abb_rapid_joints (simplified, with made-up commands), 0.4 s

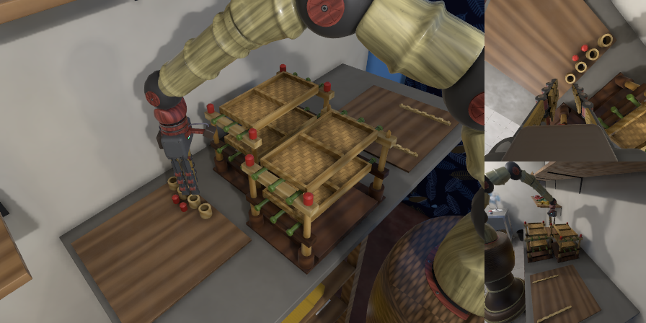R joints -20 26 28 72 0 54 -24, 652 225 159, -1 -1 -100, 69 -72 -1, 32. Torso joints 242. Base. Camera 25 516 811, 60 -44 -67, -66 -74 -10
MoveAbsJ [-19.8,25.6,28.4,72.5,0.0,54.1,-24.2], v10, fine, tool0;
g_MoveTo 31.8;
Set_torso [241.8];
Set_base [0.0,0.0,0.0];

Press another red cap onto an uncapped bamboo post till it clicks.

MoveAbsJ [-19.0,39.4,26.1,61.1,0.3,52.8,-35.8], v300, fine, tool0;
